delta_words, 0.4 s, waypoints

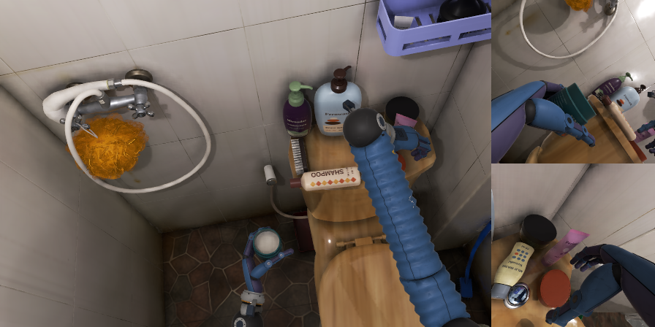R 227 1041 503, -1 100 0, 98 1 22, 99, tips 15 -16 141, 23 98 142, 6 99 143, -11 99 138. L -76 1182 324, 76 -23 61, 63 -1 -78, 68, tips 15 -2 146, 22 -88 142, 6 -82 142, -11 -84 138. Camera 1859, -13 89 43, 99 14 0

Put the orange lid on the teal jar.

R down 5 tipaway 0 open 1t500500500i500499500m500499500r500500500 L right 0 tipaway 1 close 12t499478501i500521498m500512497r501507499
